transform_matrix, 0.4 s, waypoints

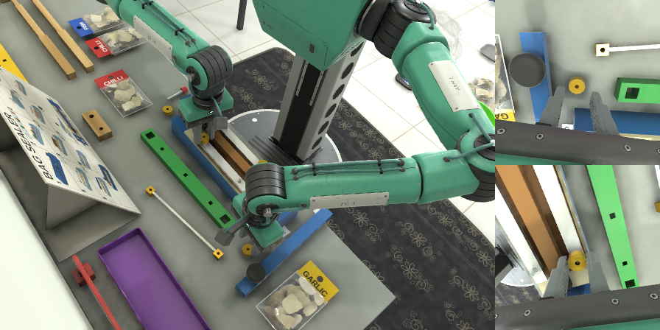R 506 57 93, 0 0 -100, 96 -28 0, 24. L 607 311 55, -1 0 -100, -22 -97 1, 36. Base. Camera 966 497 854, -50 -33 -80, -68 72 13
right matrix: 0.275 0.961 0.001 0.506 0.961 -0.275 -0.001 0.057 -0.001 0.001 -1.000 0.093; gripper: 0.024
left matrix: 0.975 -0.223 -0.012 0.607 -0.223 -0.975 -0.004 0.311 -0.011 0.006 -1.000 0.055; gripper: 0.036
base: 0.000 0.000 0.000

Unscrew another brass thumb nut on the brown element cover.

right matrix: 0.809 0.588 -0.001 0.506 0.588 -0.809 -0.002 0.056 -0.002 0.001 -1.000 0.094; gripper: 0.036
left matrix: 0.975 -0.222 -0.012 0.607 -0.222 -0.975 -0.004 0.311 -0.011 0.006 -1.000 0.055
